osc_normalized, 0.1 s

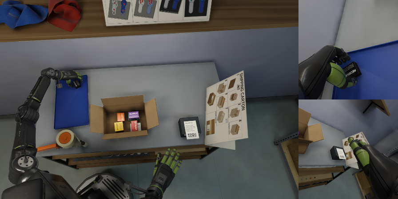R 438 -220 298, 29 5 -95, 93 20 30, 30, tips 55 104 74, 27 144 97, 4 154 102, -18 145 97, -40 122 85. L 514 614 43, 1 0 -100, -97 26 -1, 55, tips 15 -14 124, 21 -82 125, 4 -84 125, -13 -83 122, -28 -85 109. Base. Camera 314 -238 1237, 34 28 -90, 66 -75 1

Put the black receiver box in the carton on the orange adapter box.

[0.000, 0.000, 0.000, 0.000, 0.000, 0.000, 0.38, 0.000, 0.000, 0.000, 0.000, 0.000, 0.000, 0.000, 0.000, 0.000, 0.000, 0.000, 0.000, 0.000, 0.000, 0.000, -0.004, -0.001, -0.053, 0.000, 0.000, 0.000, -0.17, 0.000, 0.000, 0.000, 0.000, 0.000, 0.000, 0.000, 0.000, 0.000, 0.000, 0.000, 0.000, 0.000, 0.000, 0.000, 0.000, 0.000, 0.000]
